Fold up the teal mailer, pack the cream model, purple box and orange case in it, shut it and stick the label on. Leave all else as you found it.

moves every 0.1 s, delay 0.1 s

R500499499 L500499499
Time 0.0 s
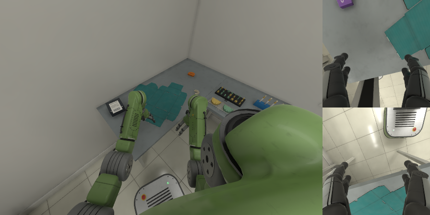C552 R542665337500600500410500457126t518426647i518574647m482574647r482426647e536627264 L466665345500600500590500544126t518574647i518426647m482426647r482574647e455618270 E474551

R500496499 L500496499
R499489499e500491500 L499490499e500491500
R499482498e500483500 L499481498e500483500
R500476498e500478500 L499476498e500478500
R500476498e500477501 L500476498e500478501
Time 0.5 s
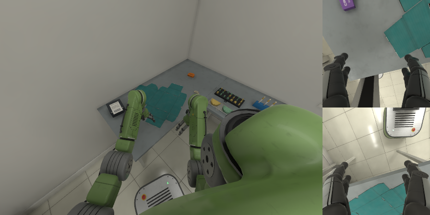C552 R542664337500600500410500456126t518426647i518574647m482574647r482426647e536628264 L466664345500600500590500544126t518574647i518426647m482426647r482574647e455619270 E474551

R500479499e500479501 L500479499e500479500
R499486499e500485500 L500486499e500483500
hold
hold
R500500499
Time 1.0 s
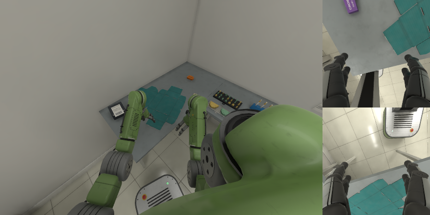C552 R542665337500600500410500457126t518426647i518574647m482574647r482426647e536627264 L466665345500600500590500544126t518574647i518426647m482426647r482574647e455618270 E474551

hold
hold
hold
Re500505502 Le500499501
hold
hold
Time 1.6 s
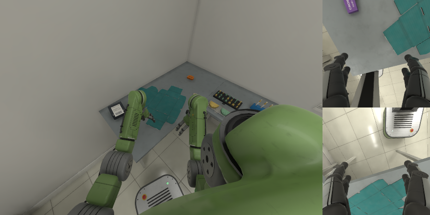C552 R542665337500600500410500456126t518426647i518574647m482574647r482426647e536627264 L466664345500600500590500544126t518574647i518426647m482426647r482574647e455617270 E474551

hold
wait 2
B500496502
B499491505
B499484508
B498478510
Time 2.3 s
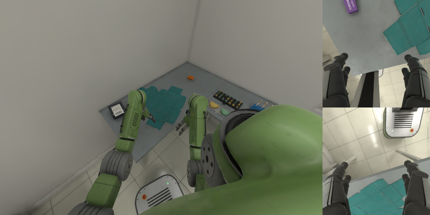C552 R543664337500600500410500456126t518426647i518574647m482574647r482426647e538627265 L466664345500600500590500544126t518574647i518426647m482426647r482574647e456617271 E474551

B498472513
B498467516
B498462518
B497457520
B497453523
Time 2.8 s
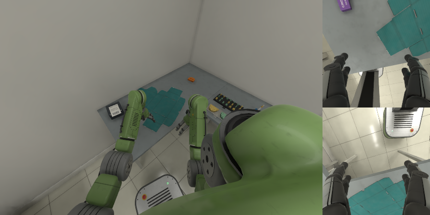C552 R542664337500600500410500456126t518426647i518574647m482574647r482426647e537627265 L466664345500600500590500544126t518574647i518426647m482426647r482574647e455617270 E474551

B497449525
B497445526
B497442527
B497440529
B497438530
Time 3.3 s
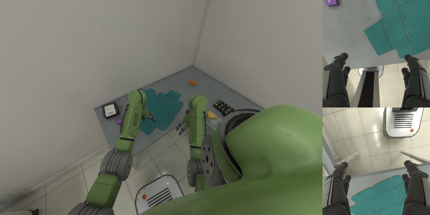C552 R542664337500600500410500456126t518426647i518574647m482574647r482426647e537627265 L466664345500600500590500544126t518574647i518426647m482426647r482574647e455617271 E474551

B497436531
B497436531
B496435531
B496436530
B496437530
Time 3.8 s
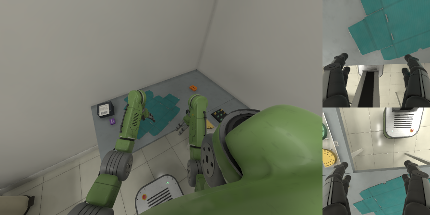C552 R542664337500600500410500456126t518426647i518574647m482574647r482426647e539627266 L466664345500600500590500544126t518574647i518426647m482426647r482574647e458617271 E474551

B497439530
B497441529
B497443527
B497447525
B497450524
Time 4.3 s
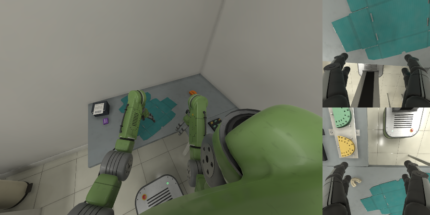C552 R542664337500600500410500456126t518426647i518574647m482574647r482426647e538627266 L465664345500600500590500544126t518574647i518426647m482426647r482574647e456617271 E474551

B498454522
B498458520
B498464517
B497469515
B498475512
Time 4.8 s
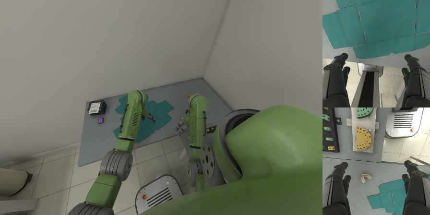C552 R542664337499600500410499456126t518426647i518574647m482574647r482426647e536627264 L465664345500600500590500544126t518574647i518426647m482426647r482574647e454617270 E474551

B499480510
B499486507
B499492504
hold
hold
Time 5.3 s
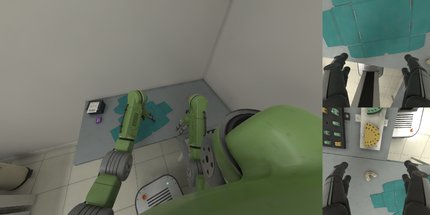C552 R541664337499600500410499456126t518426647i518574647m482574647r482426647e536627264 L465664345500600500590500544126t518574647i518426647m482426647r482574647e454617270 E474551

hold
hold
hold
hold
E507501
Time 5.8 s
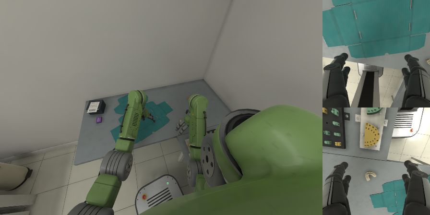C552 R542664337500600500410500457126t518426647i518574647m482574647r482426647e537627265 L466664345500600500590500544126t518574647i518426647m482426647r482574647e455617270 E474551

E529504
E559508
E584512
E590513
E574511
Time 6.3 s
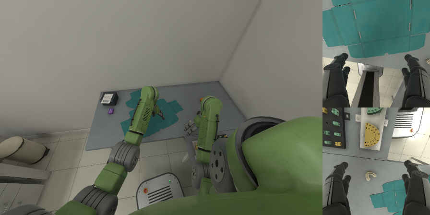C553 R561664327500600500403500474126t518426647i518574647m482574647r482426647e542627257 L488663349500600500597500526126t518574647i518426647m482426647r482574647e463616278 E485553

hold
hold
hold
hold
hold
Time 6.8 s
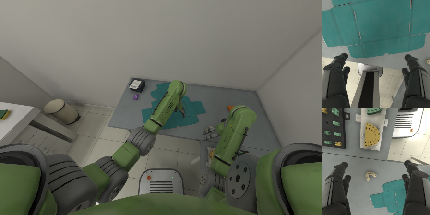C555 R583663308500600500400500499126t518426647i518574647m482574647r482426647e547626245 L518663348500600500600500501126t518574647i518426647m482426647r482574647e476616285 E500555

hold
hold
R485504513502499500500e501501503 L486500489504488499500t500495500i500505500m500505500r500495500
R471510528503497500500e502504506 L473501478509475499500t500489500i500511500m500511500r500489500
R463512535504497500500e503509511 L466503472511469499500t500488500i500512500m500512500r500488500e484518475
R462511534504497500500 L467502472511469499500t500490500i500511500m500511500r500489500
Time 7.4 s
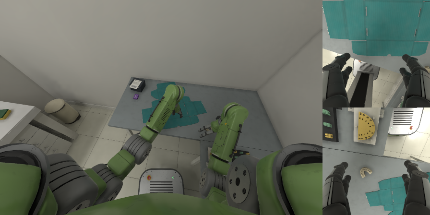C555 R576665315500600502400500497126t518426647i518574647m482574647r482426647e547626246 L511662343500600508597498523116t518566647i518434647m482434647r482566647e471620278 E500555

R463511535504497500500 L467503472511469498500t500493500i500511500m500511500r500489500
R464512536505497501500 L467504473511469499500t500495500i500511500m500511500r500489500
R465512536505497501500 L468503474510469499500t500495500i500511500m500511500r500489500
R465512535505496501500 L469503474510469499500t500494500i500511500m500511500r500489500
R464512535505496501500 L469503473510468499500t500493500i500511500m500511500r500489500
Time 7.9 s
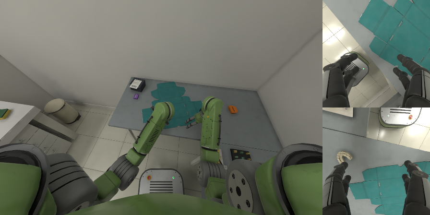C555 R558672335499600508400500492126t518426647i518574647m482574647r482426647e548632255 L495663330494596526571486569089t518555647i518450647m482450647r482550647e458631257 E500555

R463512535505497501500 L468503473510468500500t500492500i500511500m500511500r500489500
R464511535504497501500 L468504474510469500500t500491500i500512500m500512500r500488500
R465512535504497500500 L469504474511469499500t500491500i500511500m500511500r500489500
R465512535505497500500 L469503474511469499500t500491500i500505500m500505500r500495500
R464512535505497501500 L469503474510469499500t500491500i500504500m500504500r500496500
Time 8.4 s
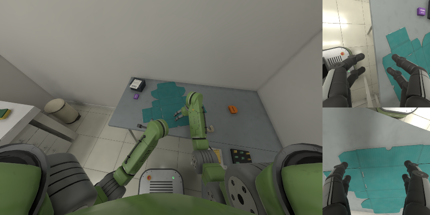C555 R540679353498599514401500486126t518426647i518574647m482574647r482426647e546634268 L479665317478590537523468592060t518542647i518466647m482466647r482534647e446635241 E500555

R464511535505496501500 L469503474510468499500t500496500
R467511533505497501500 L471503476510470500500t500493499i500515497m500515497r500485497
R479506520 L481502485506481500500t500498500i500502500m500502500r500498500
R491502507502499501500 Lt500497500i500502500m500502500r500498500
L499500498t500497500i500494501m500494501r500506501
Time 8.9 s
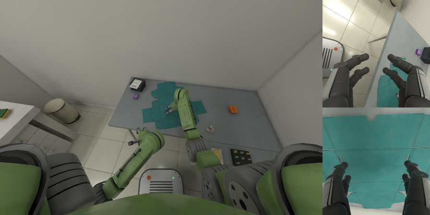C555 R525684368497598520402500482126t518426647i518574647m482574647r482426647e541633280 L466666307463585537481454587043t518534647i518474646m482474646r482526646e437635232 E500555

R501499499
hold
hold
L500500499
R501499499
hold
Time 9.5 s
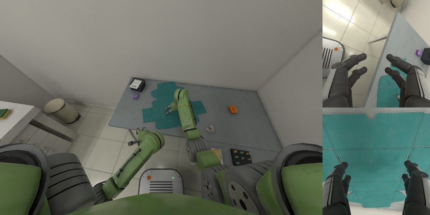C555 R525684368496598521402500481126t518426647i518574647m482574647r482426647e540633280 L465666307463585536481455587045t518531647i518470647m482470647r482530647e437635232 E500555

hold
R500499499
hold
R499507499 L502502499501499498500
R499520498 L505507499502497494500
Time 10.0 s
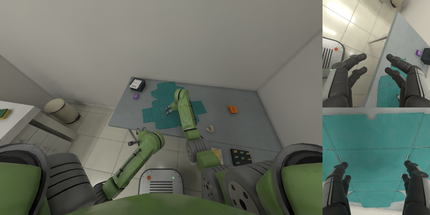C555 R525684368496598521402500481126t518426647i518574647m482574647r482426647e540633280 L466666306463585536481455587045t518531647i518470647m482470647r482530647e437635232 E500555

R499527498 L508510499502496491500
R499525499 L509511499502496490500
R500516499 L509511500502496490500
R500507498 L509511500503496490500
R495502494500502500500 L509511499503496490500
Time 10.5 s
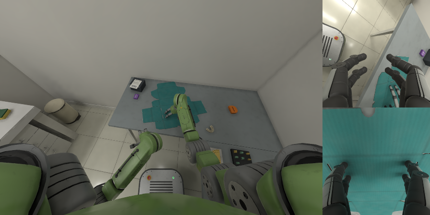C555 R525694368496598521402500481126t518426647i518574646m482574647r482426647e540635279 L471672307476589538466456583045t518531647i518470647m482470647r482530647e435639230 E500555

R487502486500504500500 L509511499502496490500
R480502479500506500500 L509511500502496490500
R478502476500506500500 L508511500503496490500
R477502476500506499500 L508511499503496490500
R477502476500506499500t500502501 L509511499502496490500
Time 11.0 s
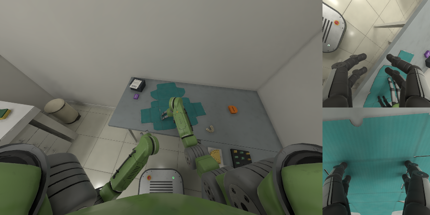C555 R517694361497598521401500490126t518425646i518574647m482574647r482426647e539637274 L475678307487591540454459578045t518531647i518470647m482470647r482530647e433640227 E500555

R477502476500506500500 L509511500502496490500
R477502477499506500500 L509512500503496490500
R477502477499506499500 L508512499503496490500
R478502476500506499500 L508511499503496490500
R477502476500506500500t501502500 L508511499502496490500
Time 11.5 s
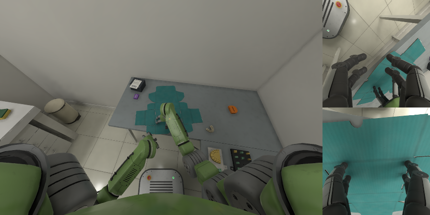C555 R505694350500598521400500501126t518426647i518574647m482574647r482426647e536639267 L480684307500590544441465573045t518531647i518470647m482470647r482530647e430641223 E500555

R477502476500506500500 L509511499502496490500
R482502481500505499500 L507509499502497492500
R492502489t501502501
R498502495499501500500 L501501499
hold
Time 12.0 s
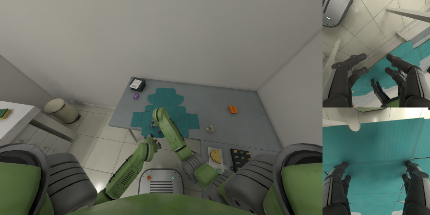C555 R497694342502598522400500509126t519426646i518574646m482574647r482426647e535640263 L484688308509588547433470568045t518531647i518470647m482470647r482530647e428640221 E500555

hold
hold
R505492501499500500500 L503503504503509505500
R512483505498499500500 L507507509506518509500
R527485515495499500500t500499500 L509509511507522511500
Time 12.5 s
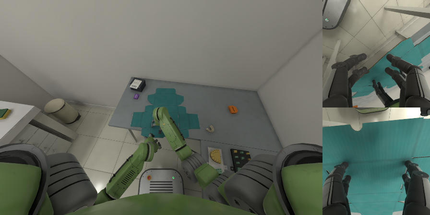C555 R498692342502598520400500509126t519427647i518574646m482574647r482426647e535639263 L485690309509587548441466573045t518531647i518470647m482470647r482530647e428640221 E500555

R540495523492498500500 L509509511507522511500
R547500527491498501500 L509509511507522511500
R548501528492498501500 L509508511507522510500
R546503526492498500500 L509508510507522510500
R541505523492498500500 L508508510506521510500
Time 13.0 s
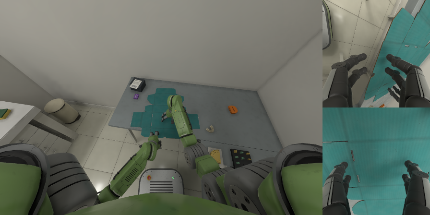C555 R520691354500600506400499505126t519426647i518574647m482574647r482426647e538635274 L489694315513583554482448584045t518531647i518470647m482470647r482530647e430642223 E500555

R526511514 L505505515505515507500
R511515505 L503502521503508504500
R502512499500500499500 L502496522501503502500
L501489520499501500500
L501482515495500500500
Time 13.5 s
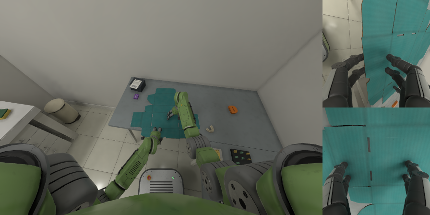C555 R529695360500600500400500504126t519426647i518574646m482574647r482426647e541632284 L491695325516581556503443582045t518531647i518470647m482469647r482530647e436644227 E500555

L501475512492500500500
Rt499501500 L501472513489500499500
Rt499501500 L501473517487500498500m500506499
L502477522485500498500m500507499
Ri500498501 L503481526485501499500i500503500m500509499
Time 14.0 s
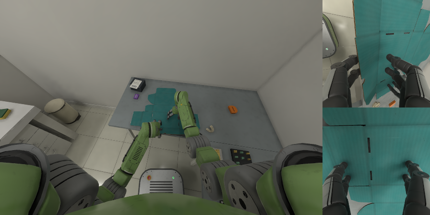C555 R529695361500600500400500504126t519425646i518575646m482574647r482426647e541632285 L491684332518590540503458591048t518531647i518467647m482464647r482530647e445645238 E500555

L503485530485501499500
Ri500497501 L502490531485500499500i500505499m500510498
L502496530486499498500m500510498
L502502530487499498500i500505499m500510498
L502506529488500499500i500505499m500509498
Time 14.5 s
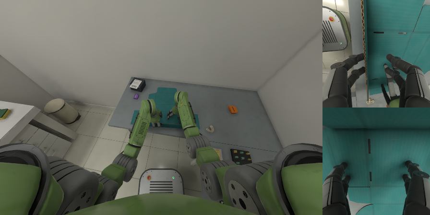C555 R529695360500600500400500504126t518425646i518575646m482574646r482425646e540632284 L492681346521597515503484599046t518531647i518468647m482468647r482530647e455641263 E500555

R499503497t500502501i500497502 L502508525489500500500m500509499
Rr500502501 L501506515i500500501
L500504505498499500500i500499501
Ri500497501m500499501 L499501500
Li500499500m500503500
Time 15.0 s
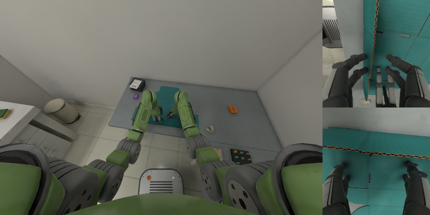C555 R529695360500600500400500504126t518426647i518574647m482575646r482425646e540632284 L492683354521598502504497600044t518531647i518470647m482473646r482530647e458635279 E500555

Rt501502501r500503501 L499501498t500497500i500503500m500502500r500497500
L499500492500500500500t500495500i500506500m500500501r500495500
L499499484499500500500t500495500m500499501
Rm500498500 L499499479t500495500i500506500r500495500
L499499478499500499500t500495500i500500499r500495500
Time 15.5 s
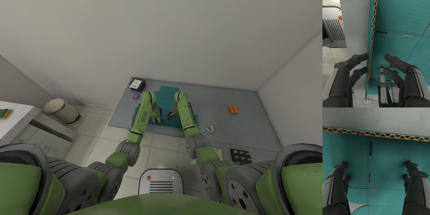C555 R529695360500600500400500504126t519426647i518574647m482574647r482426646e540632284 L492683350522598502504497600035t518526647i518474647m482471647r482526647e458636277 E500555

L499499478t500495500r500495500
L499499479498499499500t500495500r500495500
L500499479498500499500t500495500i500499500r500495500
Rr500503501 L500498481499500499500t500495500r500495500
L500499487499500499500t500495500r500495500
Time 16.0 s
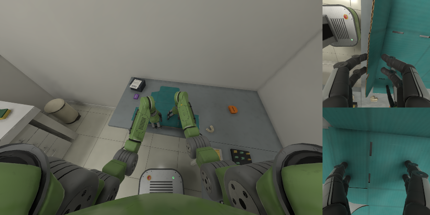C555 R529695360500600500400500504126t519426647i518574647m482574646r482426646e540632284 L492683339523597500504499600028t518518646i518474646m482471647r482519647e455639268 E500555

Lt500495500r500495500
L500499499t500495500r500495500
R500501497 Lt500495500r500495500
R506492495500500499500t500503500 Lt500495500r500495500
R513482493500500497500r500502501 Lt500495500r500495500
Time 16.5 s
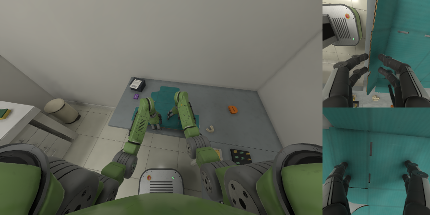C555 R529695360500600500400500504126t519427647i518574647m482574646r482427647e540632283 L492682337524597499503500600020t518510646i518474646m482471647r482512647e455639266 E500555

R524478490500500496500t500500499i500500499m500500501r500499500 Lt500495500r500495500
R533481486500500495500t500498499i500502499m500501500 Lt500496500r500495500
R542488483499500495500r500498499 Lt500497499i500505499m500507498r500495498
R547493481499500495500 Lt500488494i500520494m500522493r500482491
R549495481499500495500 Lt500499500i500501500m500502500r500498500
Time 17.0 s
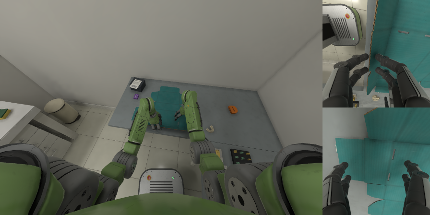C555 R546687354507600500400507504126t519427646i518574646m482574647r482427647e544632278 L492682337524597499503500600012t518504646i518476646m482474646r482505646e455639266 E500555

R549495481500500494500 Lt500502501i500502501m500497501
R548495480500500494500 L499500499t500493496i500507498m500510497r500497498
R545496477499500494500 Lt500482489i500527488m500530488r500478485
R533496467499500495500 Lt500473481i500539476m500543476r500465471
R518497457500500495500 Lt500473481i500535479m500538479r500473478
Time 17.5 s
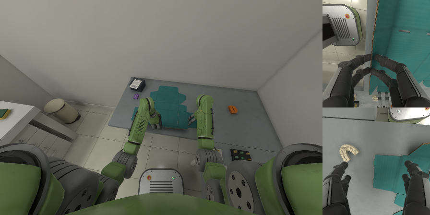C555 R571684343516599500401516503126t519427646i518574646m482574647r482426646e550634269 L492682337524597499504500600001t518502645i518485644m482481645r482493640e455639266 E500555

R501499454 Lt500474482m500535482r500475479
R487500459499500498500 Lm500533484
R475502478499500500500 Lt500476484i500535478m500535481r500475480
R470505500499500502500 Li500536478
R478505519500500504500
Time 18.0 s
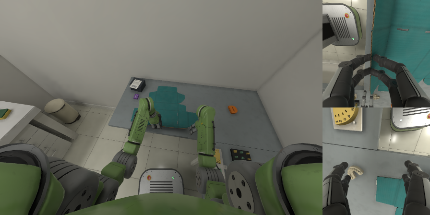C555 R567685326519598500402519503126t519427646i518574646m482574647r482426646e547637251 L492682338525597500504499600000t518499644i518485645m482483643r482492639e455639267 E500555

R488505527500500507500
R490506529500500509500m500511496 Lt500479485i500537476
R486506527500500509500m500516494
R480503523501500507500m500520492 Lt500483488i500540473
R474501519m500526490 Lt500485490i500541474m500534481
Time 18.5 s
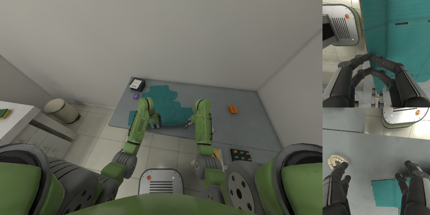C555 R560687339508600499400508504126t519427646i518574646m482556652r482426646e548636262 L491682337524597500503499600000t519494641i518481646m482484643r482493640e454639266 E500555

R470501517m500533488 Lt499487492i500541474
R468501516m500542485 Lt499485489i500541475
R466501511m500549482
R461505504m500560478
R458508494i500514495m500570473
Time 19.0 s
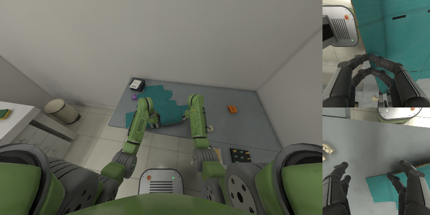C555 R549686348506600502400506502118t519427646i518561651m482534653r482426646e546635272 L489682339523597501503498600000t521491639i518480647m482485644r482494640e453639267 E500555

R502501502499501499500t500512500i500504494m500566475r500512500 L498501501500500500500 B500500500
R513503506i500504493
Ri500497496m500552477 L500502501499499499500
Ri500498500m500531483
Ri500498501m500516490r500501500
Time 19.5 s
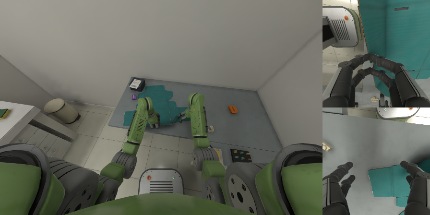C555 R550686347504600501400504502109t519439646i518564645m482589636r482438647e547635270 L489682338524597501503498600000t520493640i518482647m482484644r482493640e454639265 E500555

Ri500498502m500501499
Rm500495502
R503496501t500492501i500507501m500498502r500492500
R509490506t500488501i500512500m500500503r500488500
R513485511500499500500t500489500m500499504
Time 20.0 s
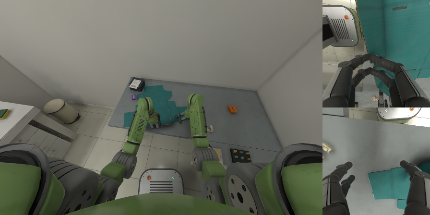C555 R550685348506600501400506502116t519434647i518566647m482588637r482434647e546635271 L489682338523597501502498600000t520493640i518482647m482484644r482493640e454639266 E500555

R513483516m500496506
R510484523500497500500m500492506
R504485532499495500500m500490506 Li499540475m500534480
R497487538499493500500m500488505 Li499540475
R491488540499493501500m500493502 Li498540475
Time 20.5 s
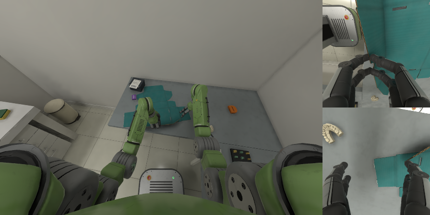C555 R555676363505600500400505495126t519426646i518574646m482575648r482426647e548627286 L489682338523597501502498600000t519493640i518482647m482484644r482493640e454639266 E500555

R481494533499494501500m500499499 Li498540475
R466503521500497501500m500502497 Li498540475
R454510510501499502500 Li498540475
R449513505 Lt500485489i498540475
R451514503501500502500 Li498540475
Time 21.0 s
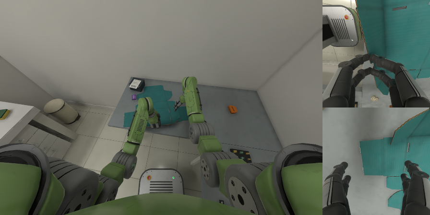C555 R540678373503600499401503489126t519426646i518574646m482572648r482426647e544622296 L489682338523597501502498600000t519493640i518482647m482484644r482493640e454639265 E500555

R454515501 Lt500484489i497540475
R458517499m500501500 Li497540475
R463519496500500501500 Li497540475
R467520494 Li497540475
R469520493 Li497540475
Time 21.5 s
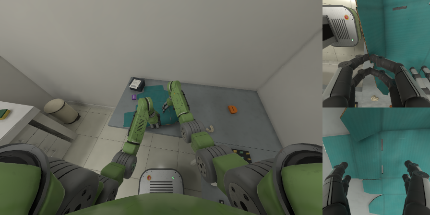C555 R517687373502600499401502489126t519426646i518574646m482574647r482426647e534622298 L490682338524597501502498600000t520493640i518482647m482484644r482493640e454639265 E500555

R477517494 Li497540475
R488508497 Li497540475
Li496540475
Li496540475
Li496540475
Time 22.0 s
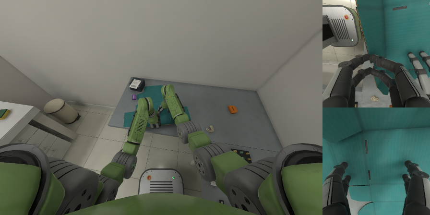C555 R509693372502600499401502489126t519426646i518574646m482574647r482426647e530622298 L490682338524597501502498600000t520493640i518482647m482484644r482493640e454639265 E500555

Lt500492495i498522490m500519492r500486491
Lt499500500i500501500m500501500r500499500
Lt500501500i500499500m500499500r500501500
Lt500502500i500499500r500502500
Lt500503500i500499499m500500499r500503500
Lt500503500i500499499m500499499r500503500
